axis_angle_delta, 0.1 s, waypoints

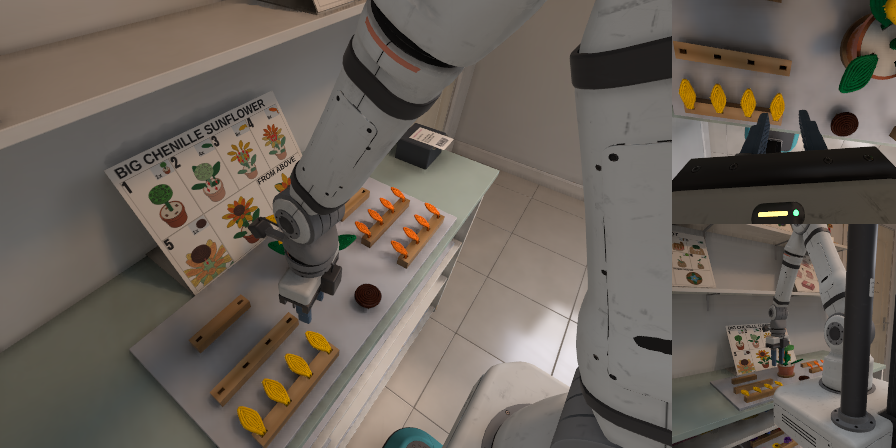R 443 -2 130, 2 1 -100, 27 -96 0, 37. Base. Camera 218 222 644, 43 -55 -71, -78 -63 2

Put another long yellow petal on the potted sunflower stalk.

position: -1.8 1.0 -5.0; rotation: -0.01 0.07 -1.00 14.1
